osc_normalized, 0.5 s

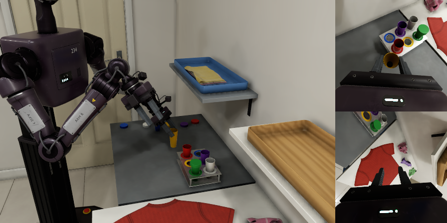R 539 -74 367, 59 2 -81, 81 3 59, 40. L 490 239 143, 66 -2 -75, -2 -100 0, 41. Base. Camera 917 -860 797, -35 84 -42, 92 38 -1

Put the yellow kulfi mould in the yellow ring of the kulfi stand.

[0.001, -0.003, 0.000, 0.000, 0.000, 0.000, 0.27, 0.368, -0.517, -0.008, 0.006, -0.009, -0.262, 0.28, 0.000, 0.000, 0.000]
